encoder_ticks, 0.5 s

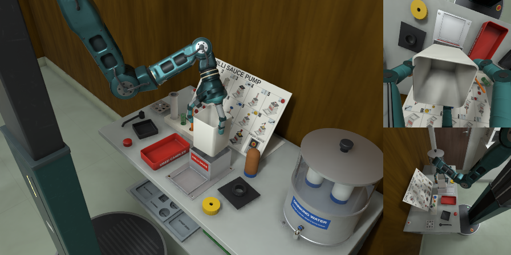R joints 29 12 103 -39 -101 -116, 378 -238 230, 1 1 -100, 26 97 1, 109, tips 0 -68 153, 54 31 152, -51 29 153. Torso joints 835. Base. Camera -289 -835 907, 54 56 -62, 72 -69 1
2373,2188,3218,1607,898,730,109,0,-68,153,54,31,152,-51,29,153,835,0,0,2048

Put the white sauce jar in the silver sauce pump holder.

2384,2189,3207,1606,906,735,94,1,-52,154,42,15,153,-47,16,153,835,0,0,2048
